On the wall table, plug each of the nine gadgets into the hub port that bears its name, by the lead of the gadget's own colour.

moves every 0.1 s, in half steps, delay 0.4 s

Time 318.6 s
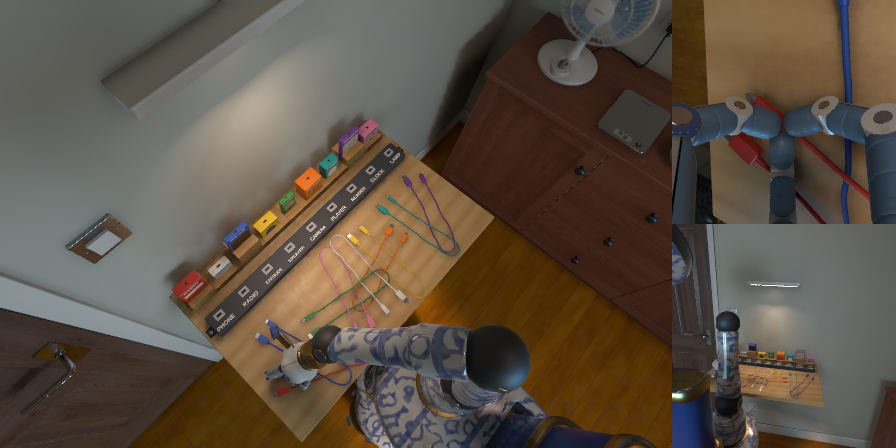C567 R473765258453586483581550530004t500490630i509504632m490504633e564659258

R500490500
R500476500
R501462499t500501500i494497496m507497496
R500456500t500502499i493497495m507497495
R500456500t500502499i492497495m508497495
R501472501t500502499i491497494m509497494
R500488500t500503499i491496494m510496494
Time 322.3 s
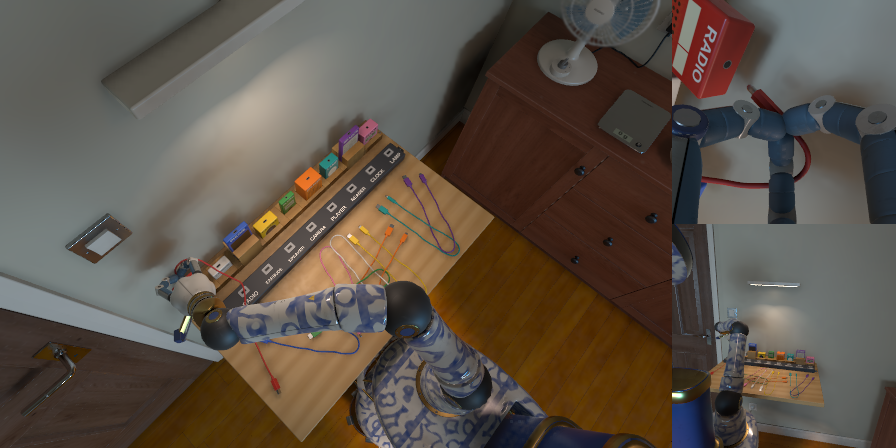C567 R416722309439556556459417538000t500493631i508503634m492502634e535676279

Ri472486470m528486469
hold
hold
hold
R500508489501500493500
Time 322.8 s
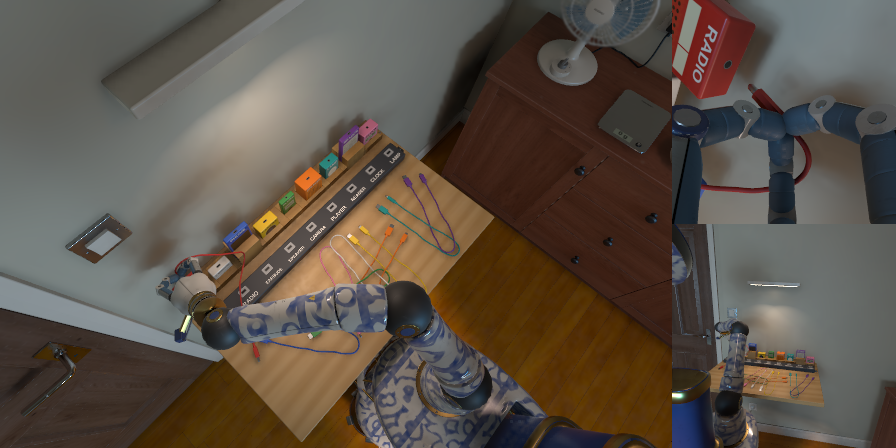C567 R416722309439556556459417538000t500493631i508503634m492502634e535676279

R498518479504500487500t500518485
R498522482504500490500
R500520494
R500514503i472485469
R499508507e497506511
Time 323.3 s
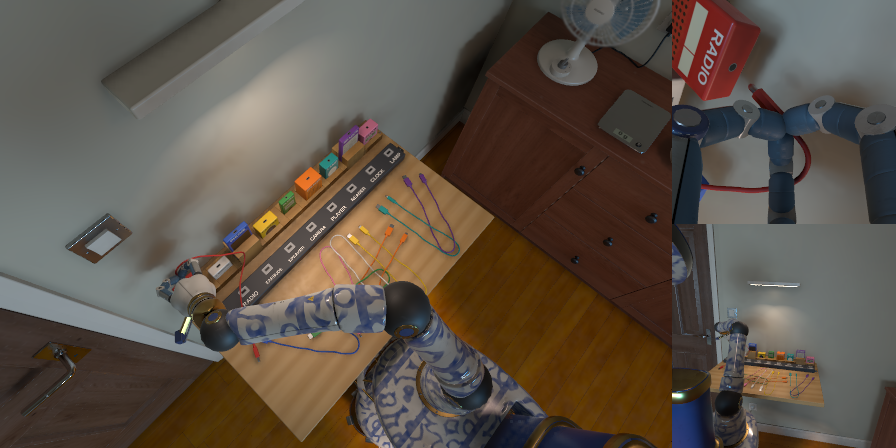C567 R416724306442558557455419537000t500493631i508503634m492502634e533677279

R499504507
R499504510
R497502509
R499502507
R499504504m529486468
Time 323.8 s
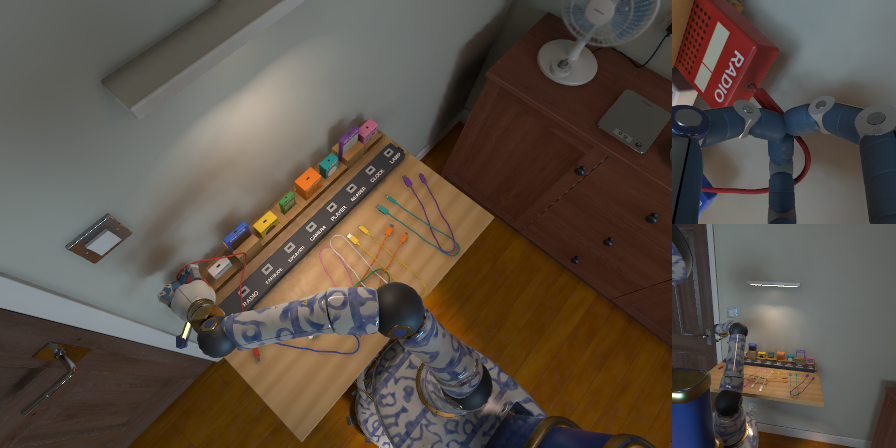C567 R416728307443559557454419537000t500493631i508503634m492502635e532678280

R500506500
R501508499
R501510499
R500510500
hold
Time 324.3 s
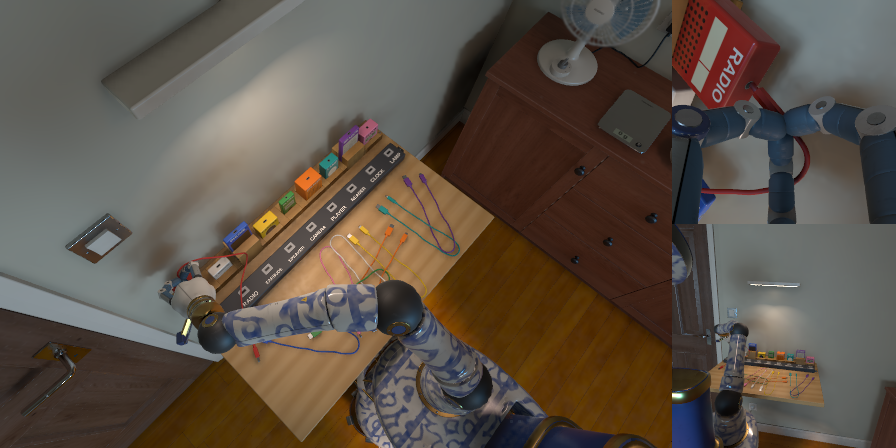C567 R416728308443558557454419537000t500494631i507504634m491502635e531678281

hold
hold
hold
hold
hold
hold
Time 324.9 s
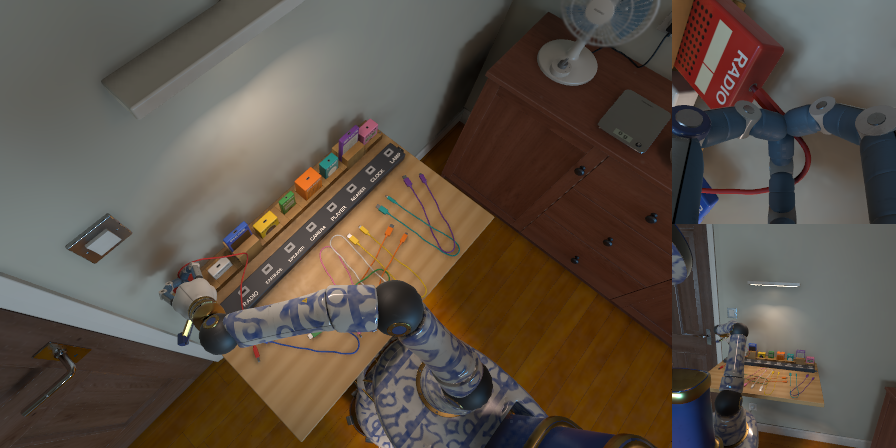C567 R416729308443558557454419536000t500494631i507504634m491503635e531678280

hold
R499510501
R499516501
hold
R497514500
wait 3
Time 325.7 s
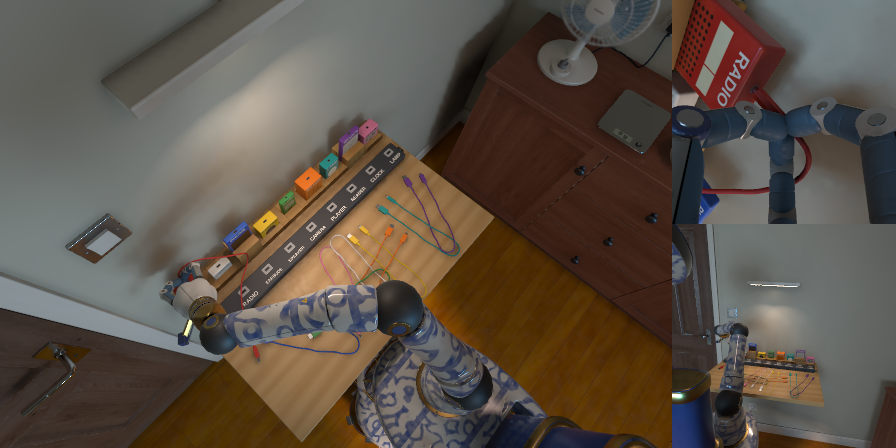C567 R416730308442558558455419536000t500495631i507505634m491503635e531678280

hold
hold
Rm530486467
R499510499
hold
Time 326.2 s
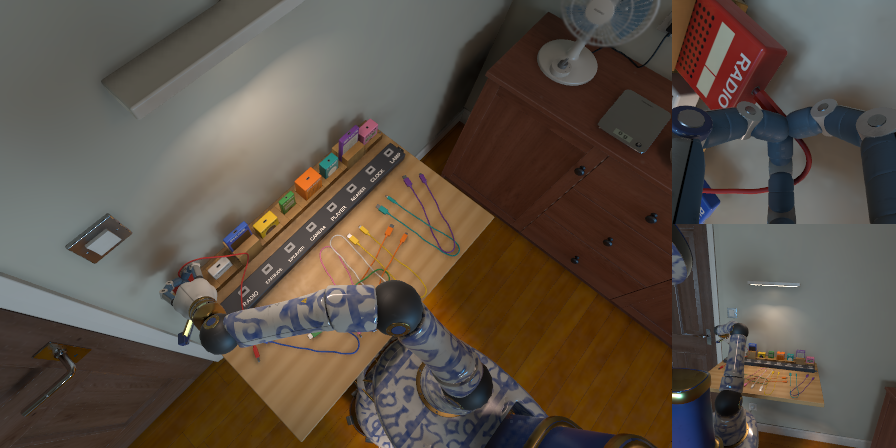C567 R416730308443558558454419536000t500495631i506506634m490502635e531678280

R499512499m531486466
R496518499t500516486
R494522500
R494522500
R494520497
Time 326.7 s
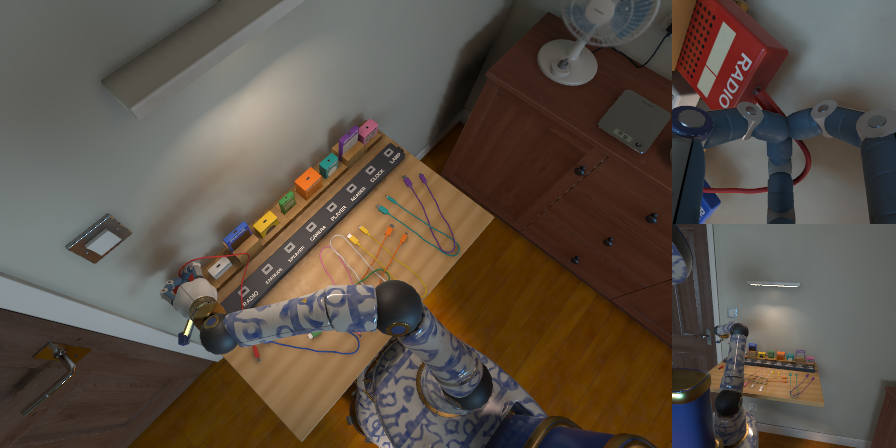C567 R416730308443558558454419536000t500496630i506506634m490502636e531678280

hold
Ri474480469
R494522497
R493530499
R493534499
R493534499
R493532496
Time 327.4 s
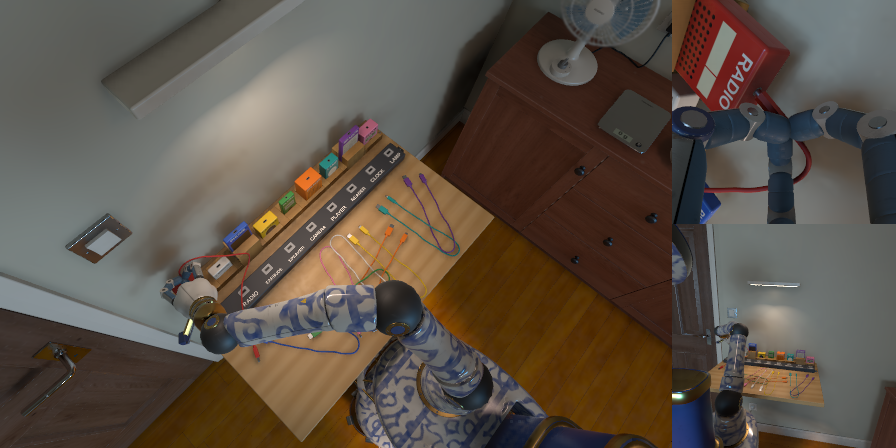C567 R416731309442557558455418536000t500497630i505508634m490503636e531679281

Ri475478470
hold
Rt500513488
hold
hold
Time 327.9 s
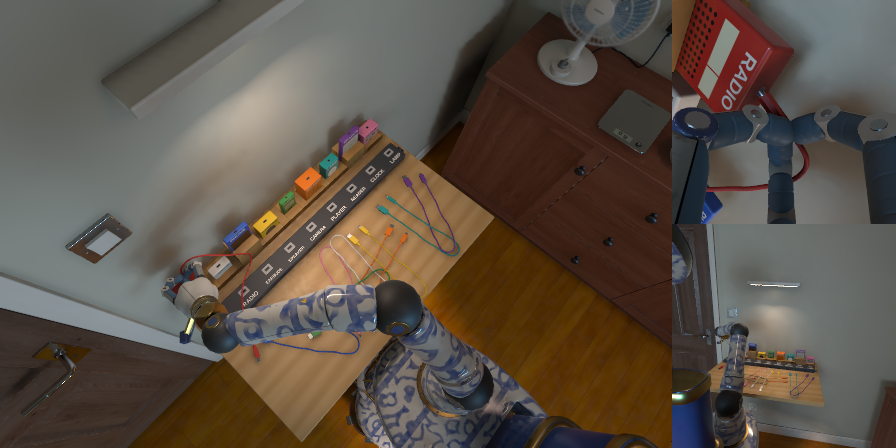C567 R416731309442557559455418536000t500499629i504510633m489503636e530679281

Ri475477470m533484465
R491526495497498497500
R491526495
R494518494t500511490
R496502496
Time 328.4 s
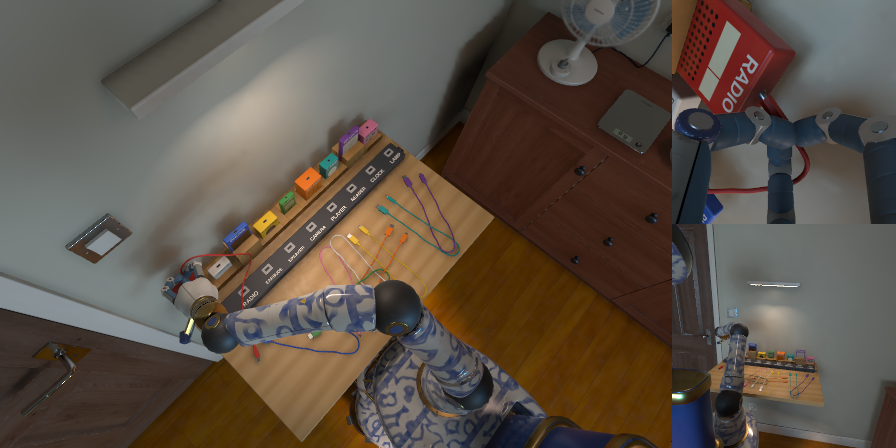C567 R416732309442557558455418536001t500501628i502512633m488503636e530679281

R496486496
R500472497m534487464
R503472497
R503480497t500512490i478476472
R500494500t500512490i484480479m531493468
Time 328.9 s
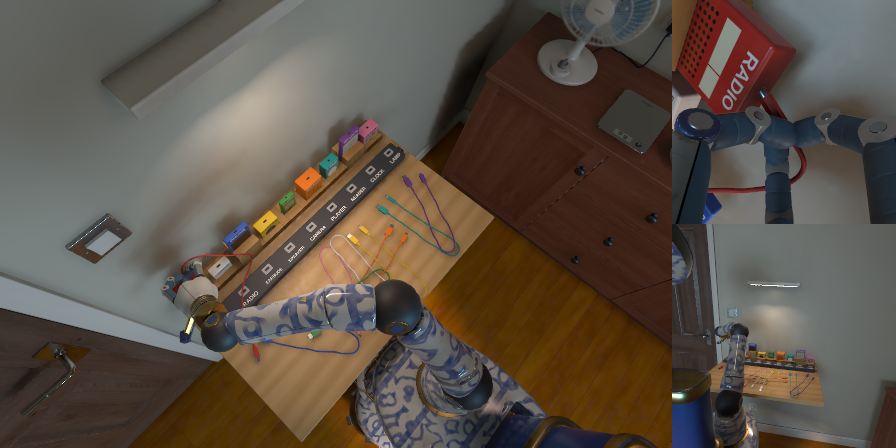C567 R416731310443558558454419536000t500501628i501511632m489498637e531679281

Rt500509493i488482484m528496475
Rt500507495i490483488m526497479
Rt500508495i490482487m527497478
Rt500509494i490482485m527496476
Ri489481484m528496475
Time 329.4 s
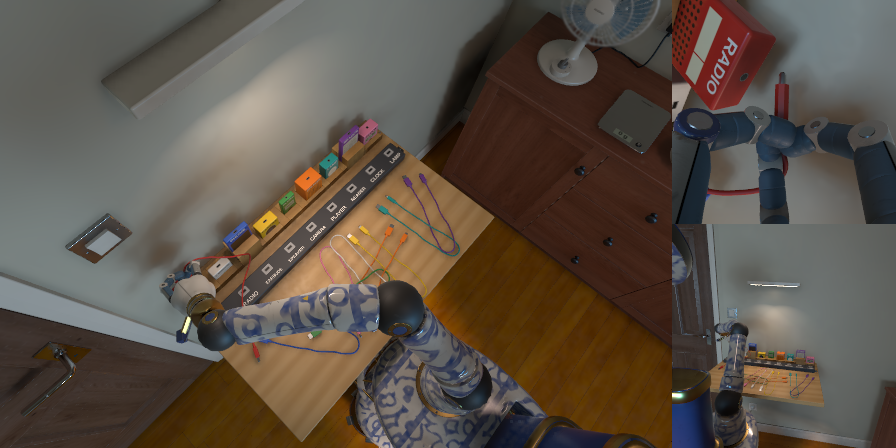C567 R416727309443559557454419536000t500500628i494509629m491493635e532678280

Rt500510493m529496474
Rt500510492i488481482m529495473
Rt500511492
Ri487480481m530495472
Rt500512491i487480480m531495471
Ri486480480m531494470
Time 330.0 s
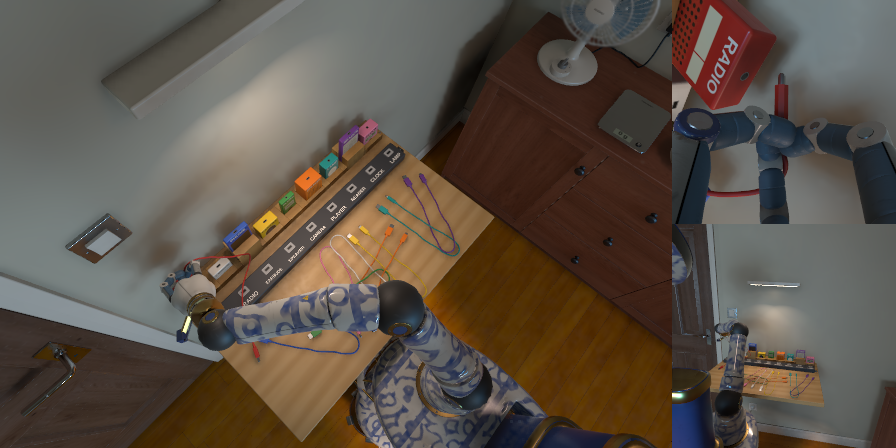C567 R416727309443559557454419536000t500500628i493509630m491493636e532678280

Rt500512490i486479479m531494469
Rt500513490i485479478m532494468
Rt500513489i485479477m532494467
Rt500514489i485478476m533493466
Rt500514488i484478475m533493465
hold
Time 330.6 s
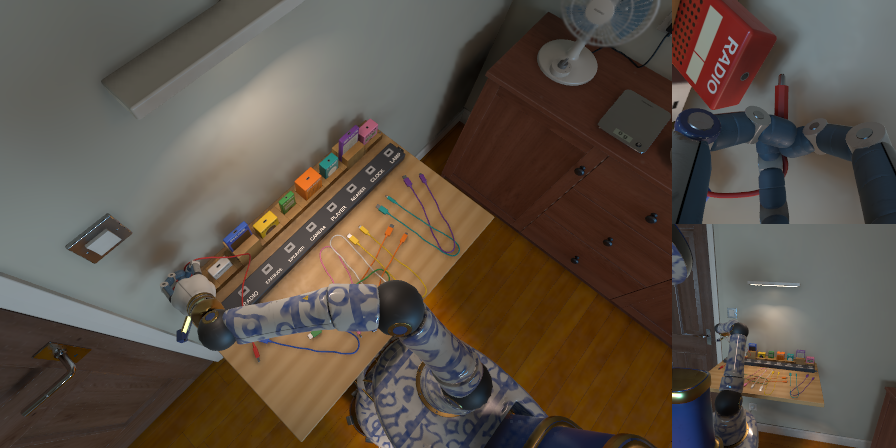C567 R416727309443559557454419536000t500500628i493509630m491493635e532678280

hold
Rt500514488m533493465
Ri485478474
hold
hold
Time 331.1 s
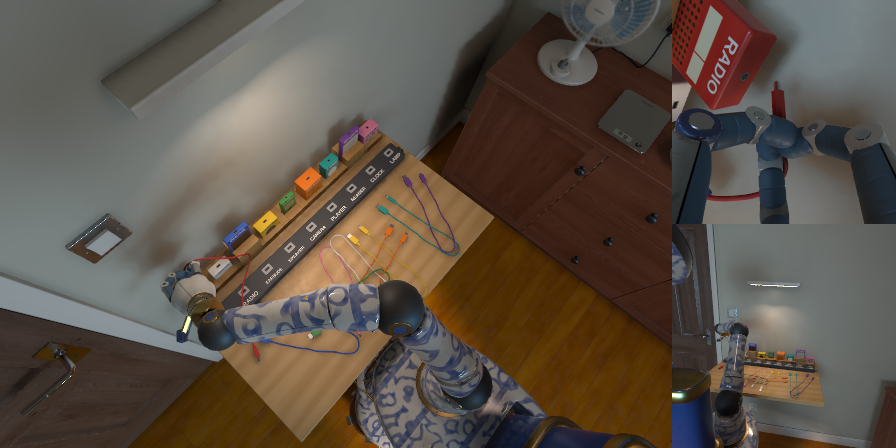C567 R416727309443559557454419536000t500501628i492508630m491493635e532678280

hold
hold
hold
hold
hold
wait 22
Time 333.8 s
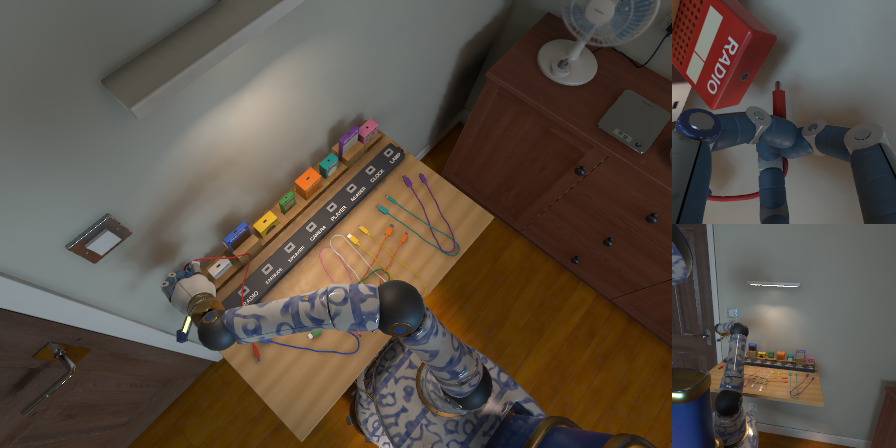C567 R416727309443559557454419536000t500501628i492508630m491493635e532678280

hold
hold
hold
hold
hold
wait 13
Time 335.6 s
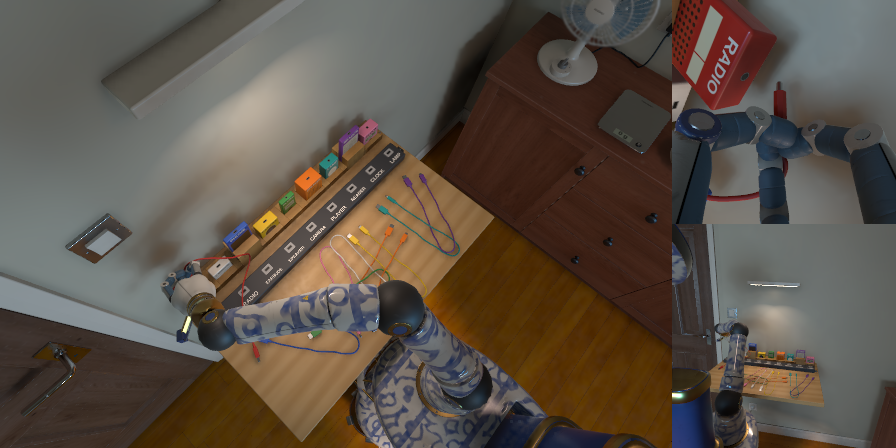C567 R416727309443559557454419536000t500501628i492508630m491493635e532678280

R517490488496502502500i485478475
R536482474492508503500
R540484469487512505500
R522494483490508504500
R506500497
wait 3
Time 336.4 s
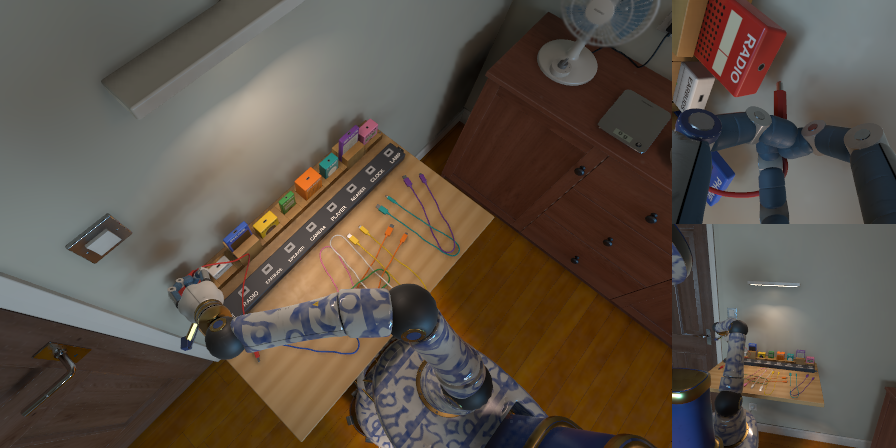C567 R422724304444561556459420544000t500501628i492508630m491493635e537673278

hold
hold
hold
hold
hold
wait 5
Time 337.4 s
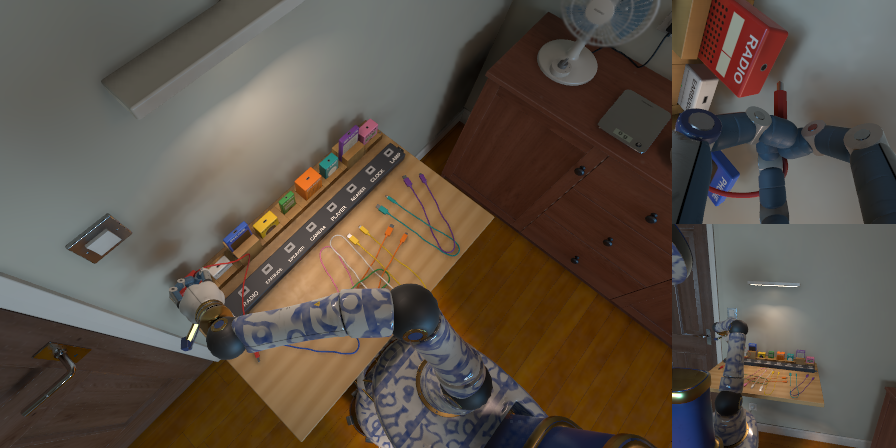C567 R422725305444561556459421545000t500501628i492508630m491493635e537673278

hold
hold
hold
hold
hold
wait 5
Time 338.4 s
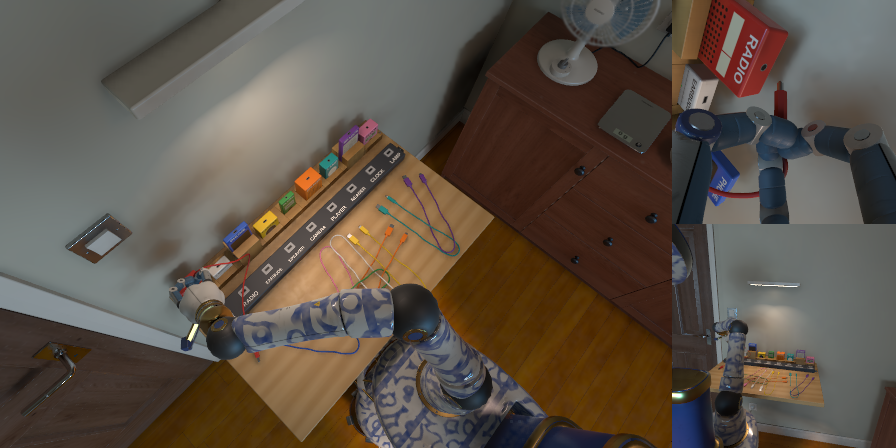C567 R422725305444561556459421545000t500501628i491508629m491493635e537673278

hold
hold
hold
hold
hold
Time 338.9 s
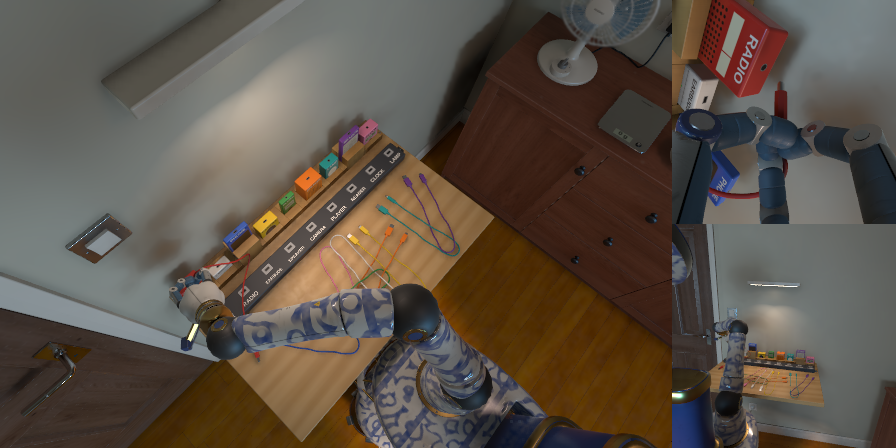C567 R422725305444561556459421545001t500501628i491508629m491493635e537673278

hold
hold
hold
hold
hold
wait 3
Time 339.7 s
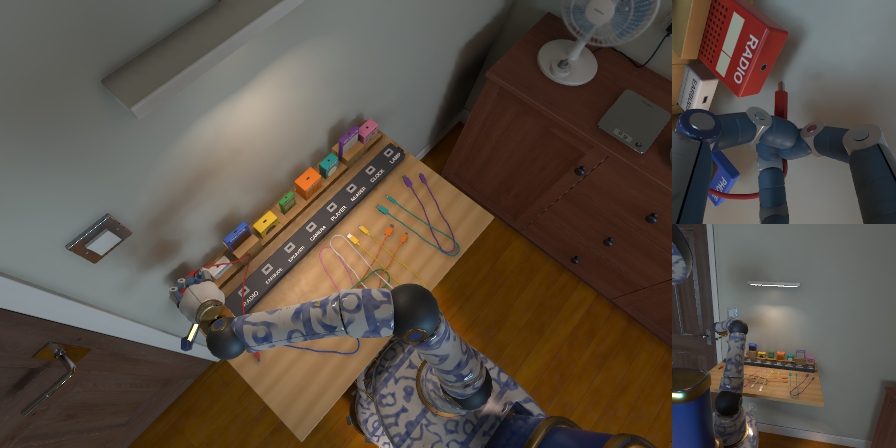C567 R422725305444561556459421545001t500501628i491508629m491493635e537673278

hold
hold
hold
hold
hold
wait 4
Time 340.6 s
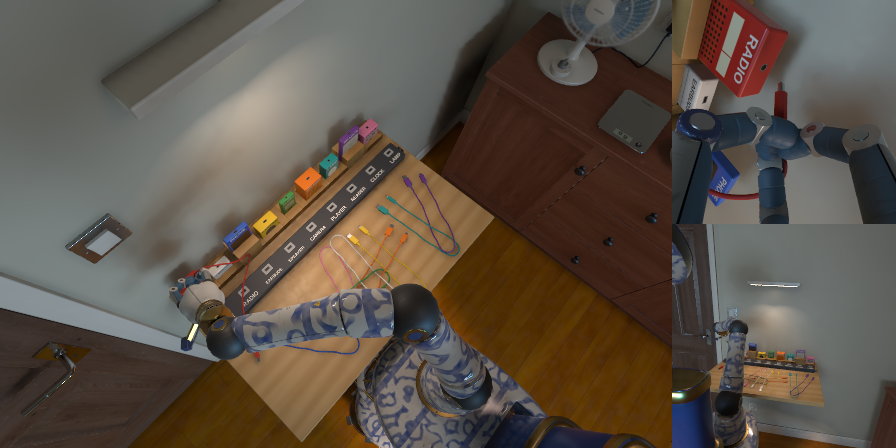C567 R422725305444561556459421545001t500501628i491508629m491492635e537673278

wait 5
R519500485492506503500
R540500469482514507500
R561504453468526513500
R572512445454534517500
R579518443444540518500
R579520446438542518500
R575522450432544516500
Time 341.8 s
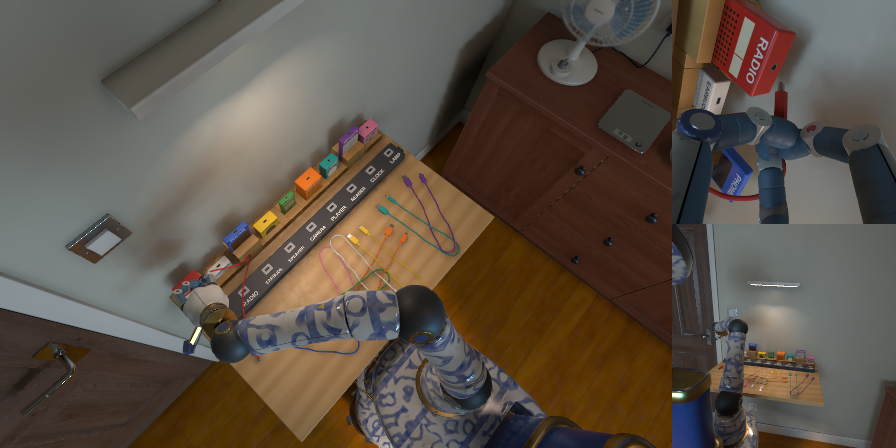C567 R428725300445563555465423554001t500501628i490508629m491492635e543669274

R575524450428546514500
R572526450427546513500
R571528452425544512500
R571532455425542509500
R568532458427540507500
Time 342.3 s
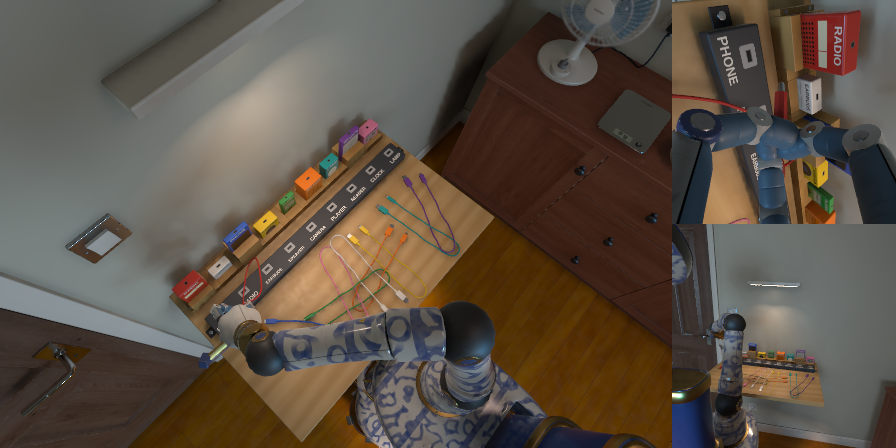C567 R446730287449577539499455589001t500502628i490508629m491492635e556662267

R568536458427538504500
R568538458427536504500
R571544455428534503500
R570550456432530501500
R559554462442524500500
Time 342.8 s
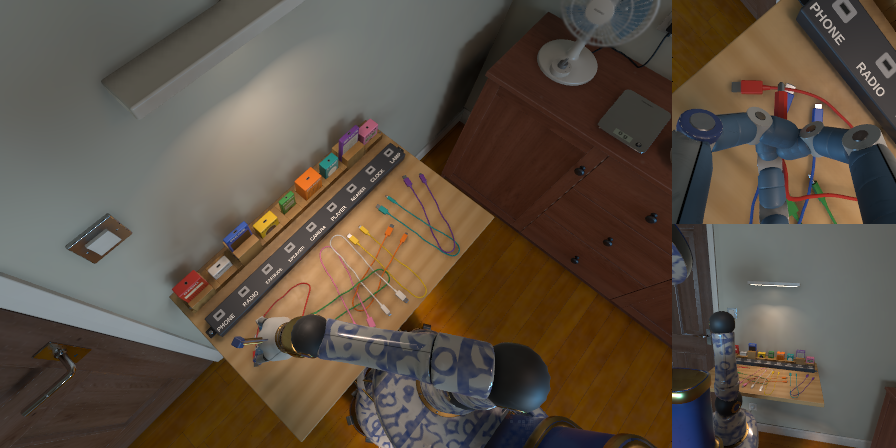C567 R465739273449586504538519590001t500502628i490508629m491492635e571658250

R549556469452520498500
R534552479472512498500
R518540490
R507524496499500499500
hold
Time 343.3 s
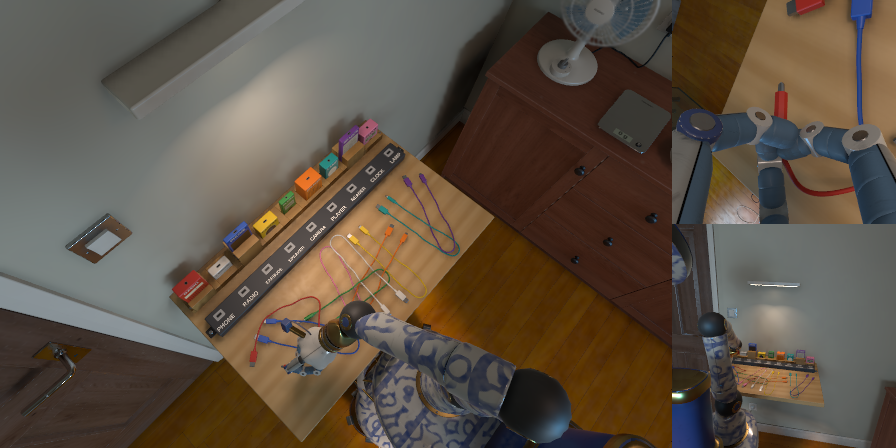C567 R483752260442575467559566546001t500502628i490508629m491492635e575658245

hold
hold
hold
hold
hold
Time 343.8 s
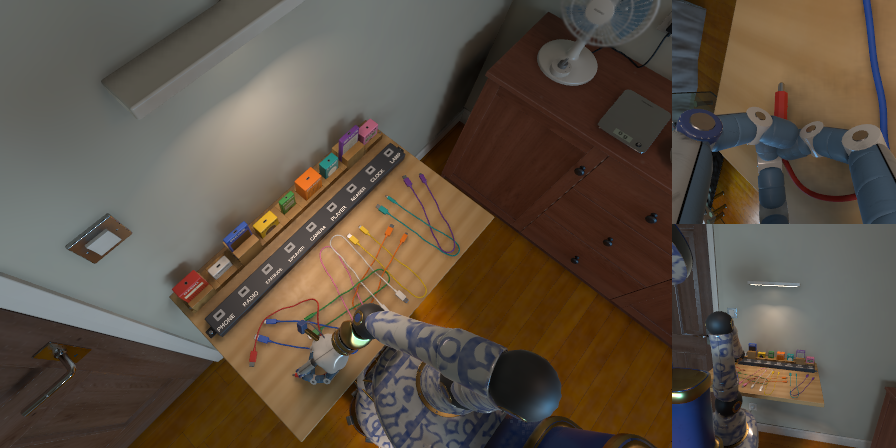C567 R487759258441572463561569538001t500502628i490508629m491492635e573658249

hold
hold
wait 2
Rt500511490i488481477m531493469
Rt500497499i500489490m517501483
Rt500481503i520503501m495513496
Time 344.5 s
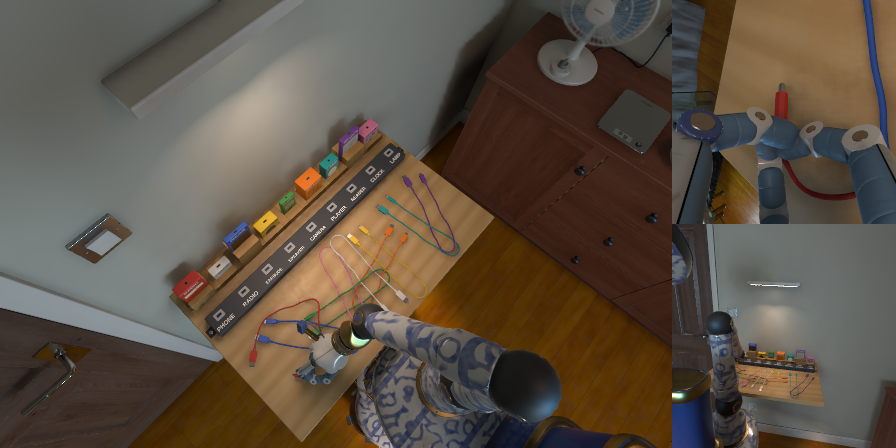C567 R487759258441572463561569538001t500502628i490508629m491492635e573658249

Rt500474506i529508504m484520498
Ri531510506m483521499
Rt500483504i523505504m488514500
Ri512501501m495506500
hold
Rt500499499i501500500
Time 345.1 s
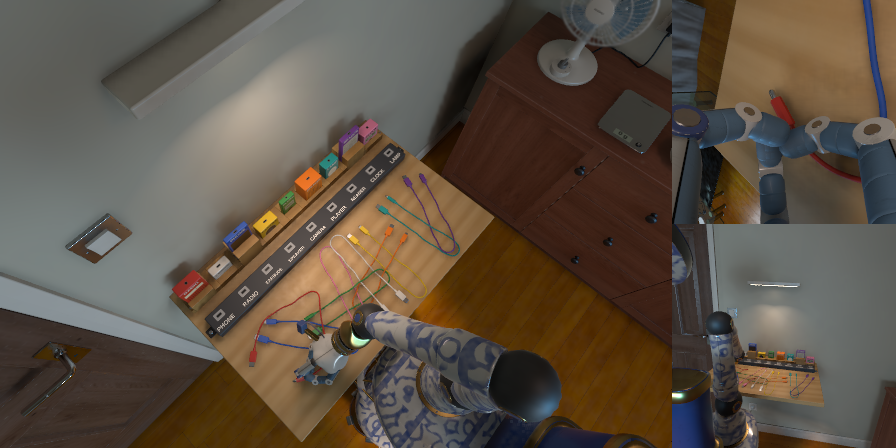C567 R487759258441572463561569538015t500483631i508511630m484505632e573658249

hold
hold
hold
hold
hold
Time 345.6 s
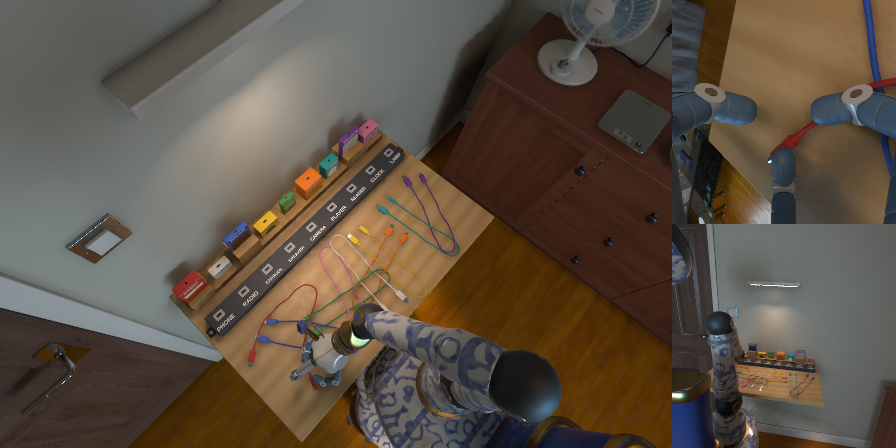C567 R487759258441572463561569538040t500472632i524514633m476514632e573658249

hold
hold
R500496500
R500490500
R500486500
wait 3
R503498503506484497500
R504496504513466493500
R502496504520442491500
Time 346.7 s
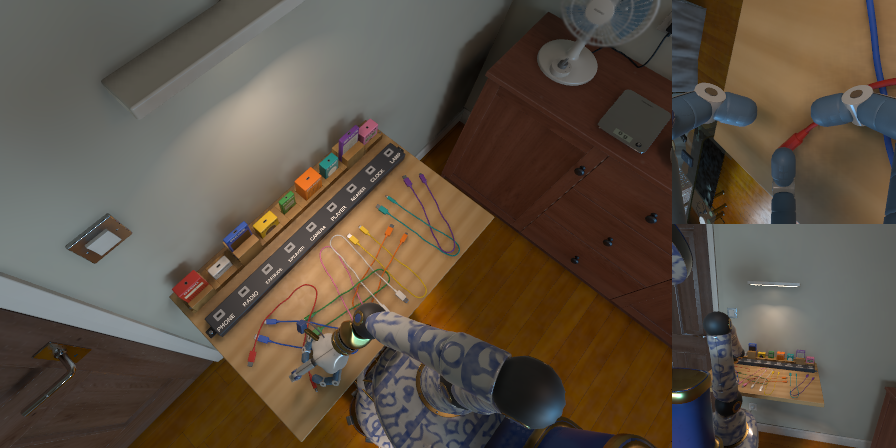C567 R487757258441572463561569538040t500472632i524514633m476514632e574658247

R499496501522424488500
R497498503520416488500
R497500503514414491500
R497500503507412493500e443530597
R497500503501412493500
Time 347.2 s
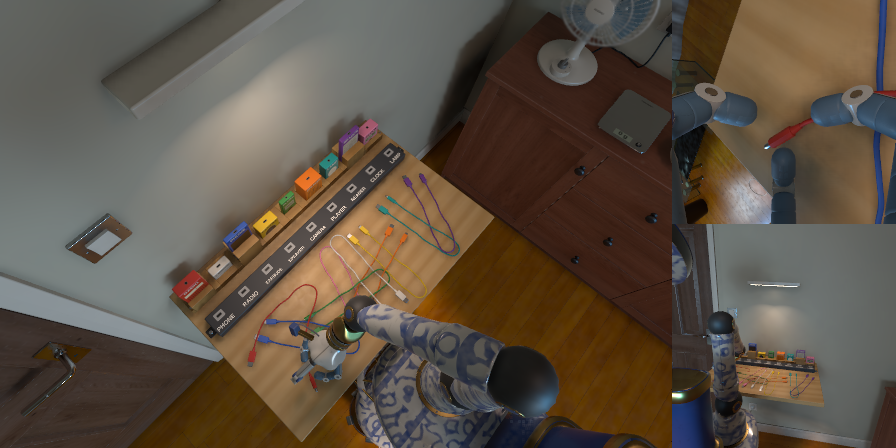C567 R488757258458579456549561562040t500472632i524514633m476514632e570658256

R497500503497420494500
R499502499494432494500
R500504500493450496500
R501506501493466496500
R503502500496484499500
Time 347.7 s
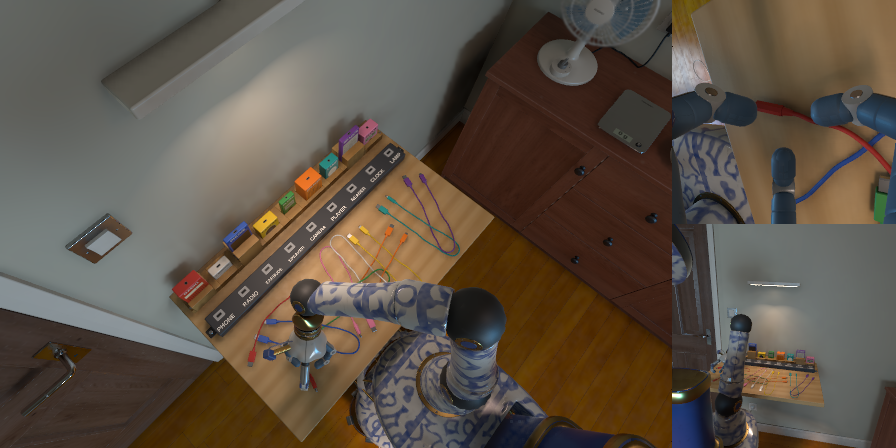C567 R488757259504585447492553585040t500472632i524514633m476514632e555666279

hold
R501500499500500500500
R500500500
R500500497t500503500i498498500m502499500
R507506481500496500500t500505500i496497500m504498500
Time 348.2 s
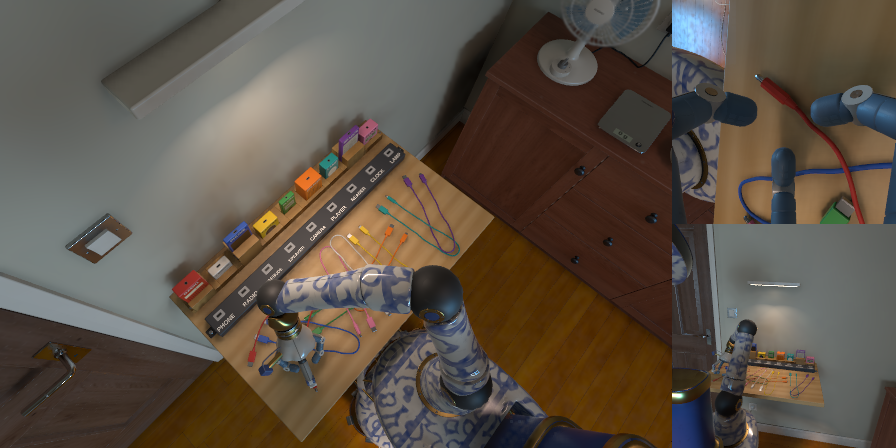C567 R489758259524582448466557575040t500472632i524514633m476514632e547671285

R512512467500490500500t500505500
R509516473t500504500i496498500m504498500
R505518489t500503500i496498500m504498500
R501518499i496498500m504498500
R500514500t500503500i496498500m504498500
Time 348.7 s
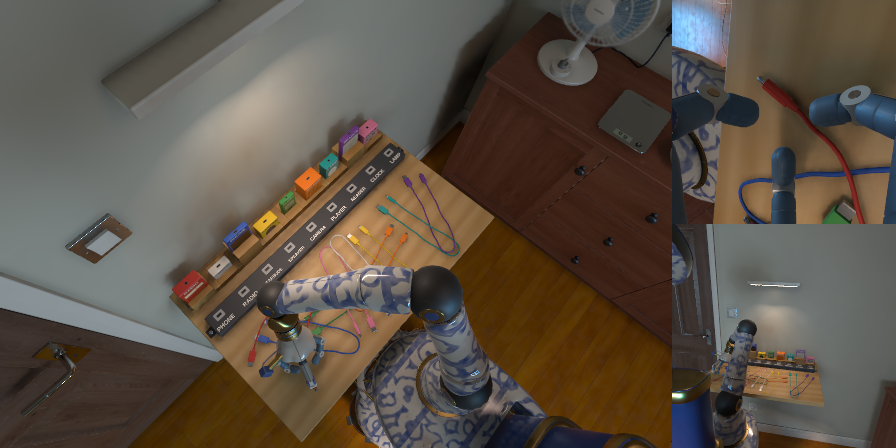C567 R490759256525582448465557574034t500475632i522512633m478513632e547671284

R499514501t500503500i496498500m504498500
R499512501t500504500i496498500m504498500
R499510504t500504500i496497500m504498500
R499508504t500504500i496498500m504498500e497506511
Rt500504500i495499500m504498500
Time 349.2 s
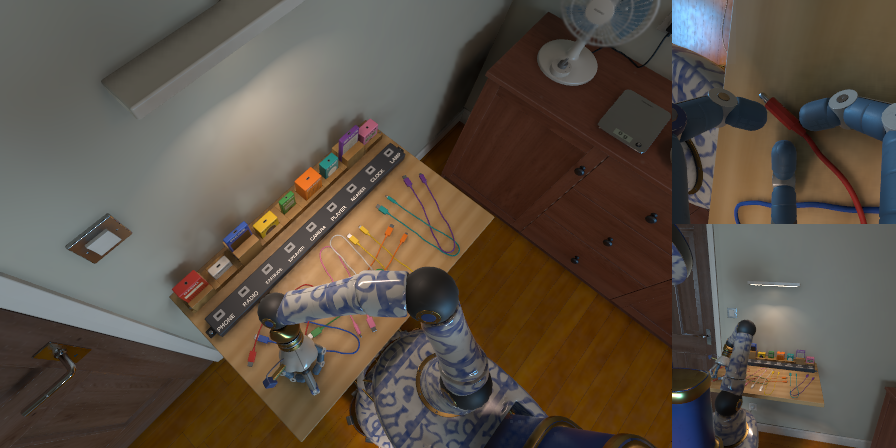C567 R491763254526582449463557573023t500480632i517510633m483510632e545672285

R499506501t500504500i495500500m505499500
R499506501t500504500i495500500
R500508503t500504500i495500500m505500500
R500508503t500499500i495500500m501502500
Ri495500500
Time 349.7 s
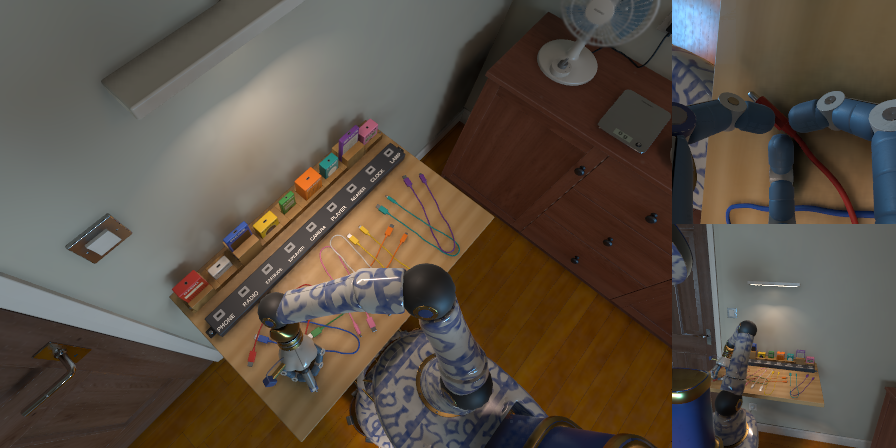C567 R490765255526582449463557573012t500485633i513505632m487505632e545673287

Rt500504498i495499497m506500497
R500504500i496500497
R501496501t500505497i495500496
R500486500i494499495m507500496
R500472500t500502499i492498494m508498495
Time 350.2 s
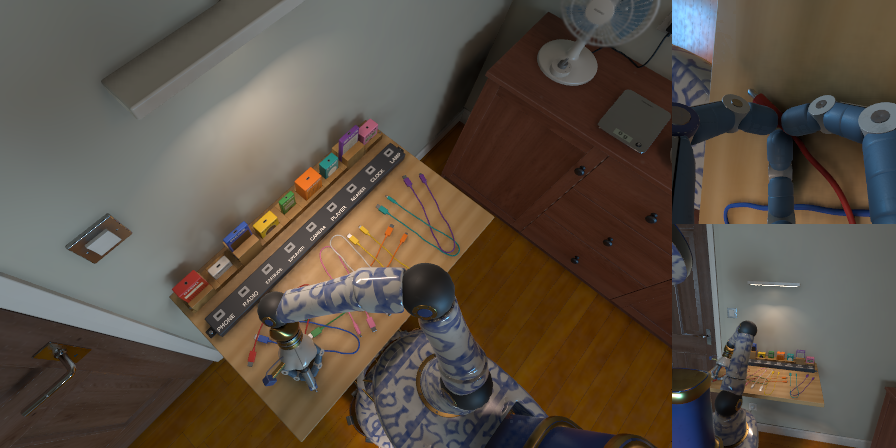C567 R490765255526582449463557573006t500486633i508502633m489502632e544673287

R500462500t500503499
R500456500i491497494m509497494
R500456500t500503499m509496494
R500472500t500503499i490496493m510496493
Rt500504499i489496492m511496493
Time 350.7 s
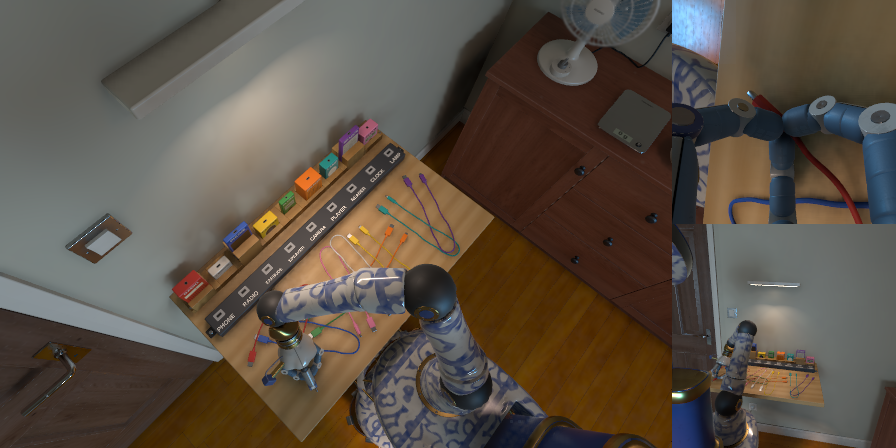C567 R490761255526582449463557573002t500491629i508503632m491504632e546672285

Rt500504498i488495491m512495492
Rt500505497i487495490m512495491
Rt500506497i486494490m513494490
R499496501i485494489m514494489
R490474507507500507500t500506496i485493488
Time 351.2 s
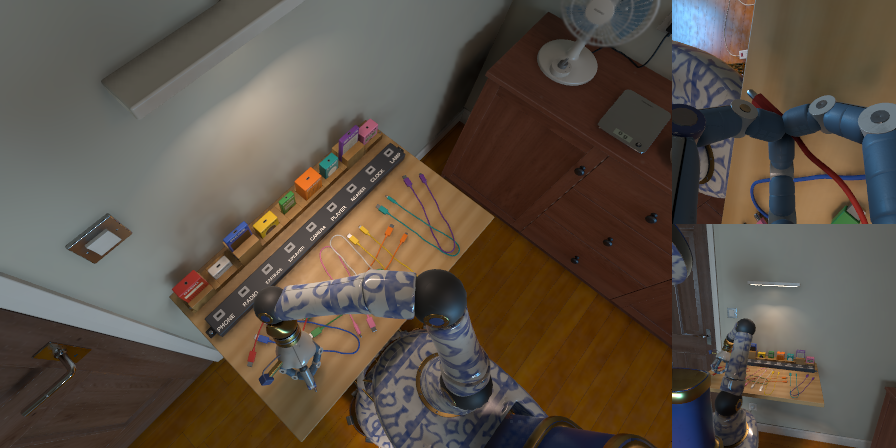C567 R490754255526582449463557573001t500492630i508503633m491503632e548670283

R475450515517500517500t500507496i484492487m516493488
R454434528533500529500t500508495i483492486m516492487
R433430541548500540500m517492486
R420434548558500547500t500509494i481491484m518492485
R418444551563498550500m518491484
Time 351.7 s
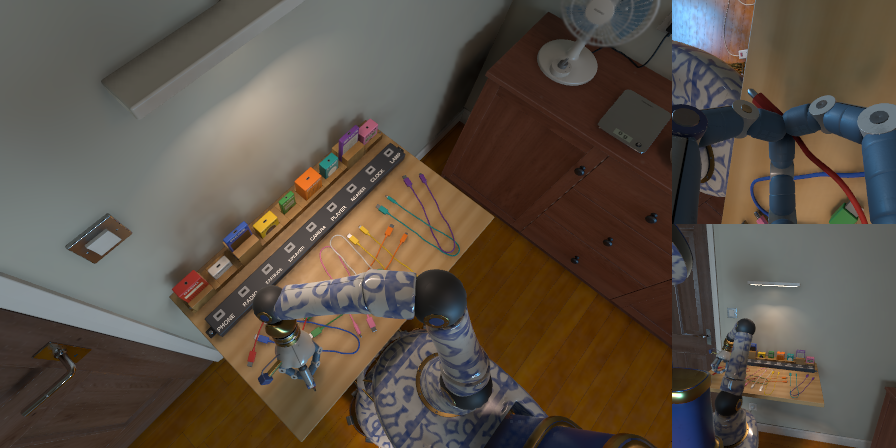C567 R488751256523585452461553575001t500493630i508503633m491503633e550668280

R413452556563494550500t500510493i480490482m519491483
R411456558565492548500
R409462563563490544500t500511492i479490481m520490481
R407464563562488543500i478489480m521490481
R404470566557486536500t500512491i478489479m521489480
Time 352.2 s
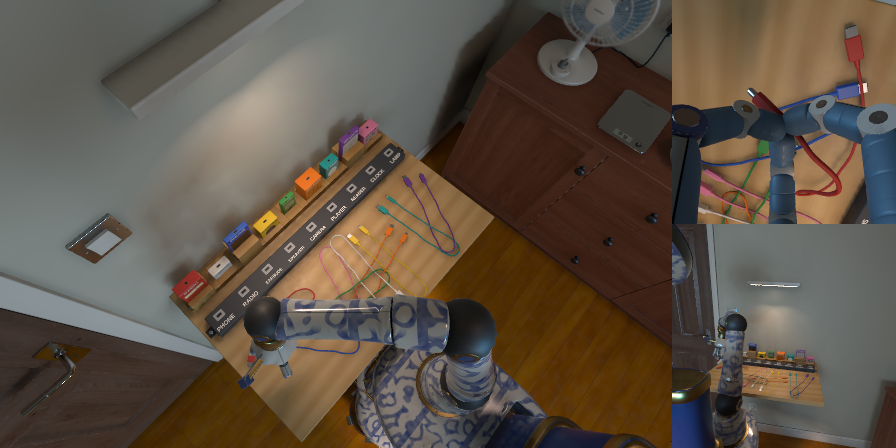C567 R469735269488599496450498587001t500493630i508503633m491503633e557662266

R401474569552486530500i477489478m522489479e458516518
R397478573546486524500t500513490m522489478e445524528
R398484574539488520500i476488477m523489477
R407492568530490515500t500514490i476488476
R418500563521490509500t500514489i475488475m524488476
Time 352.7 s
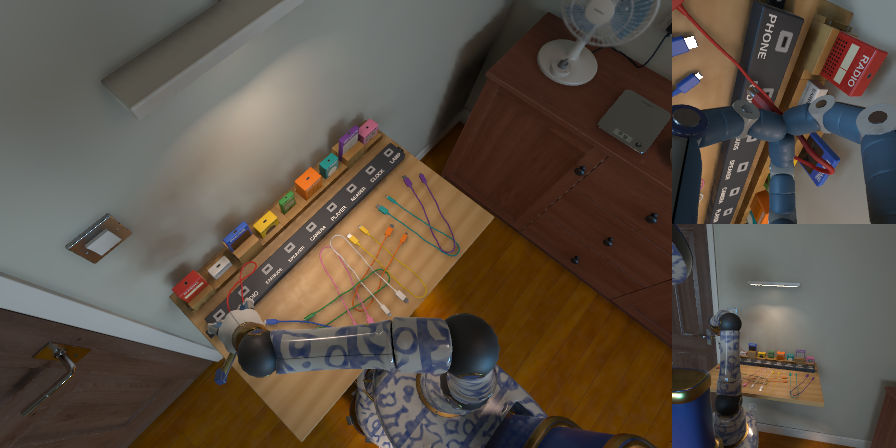C567 R444724287454579542453439564000t500493630i508503634m491503633e551663265

R439508549514494505500i475487474m525488475
R460514533t500515488i474487473m525487474
R479512516504498501500i473487472m526487473
Rt500516487i473486471m526487472
Rm526486471
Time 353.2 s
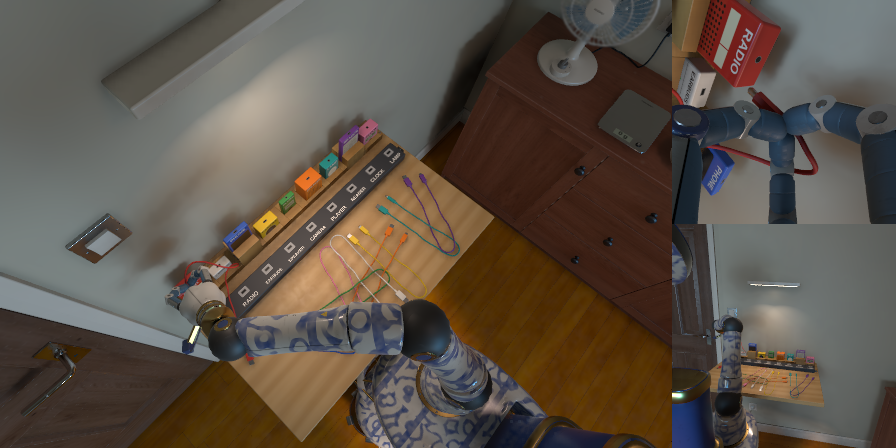C567 R422720304442560555457420542000t500494630i508503634m492503634e538670271

Rt500517486i472486469m527486470
hold
hold
hold
hold
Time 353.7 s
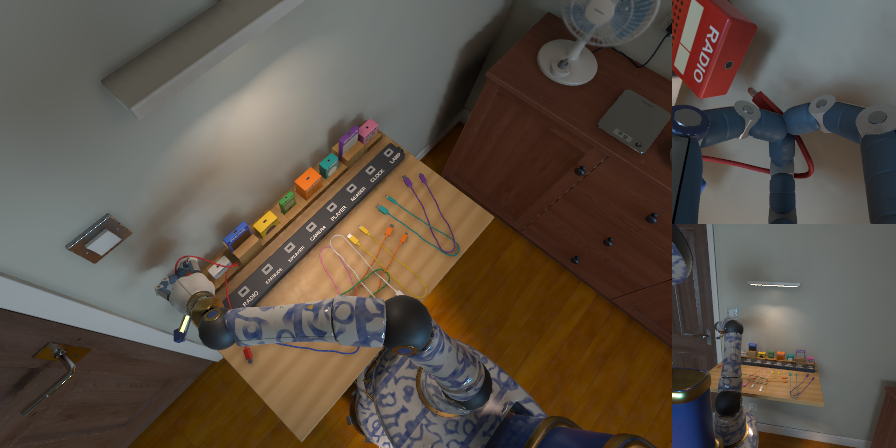C567 R416722309440557556457418538000t500494630i508503634m492503634e534674272

hold
hold
hold
hold
hold
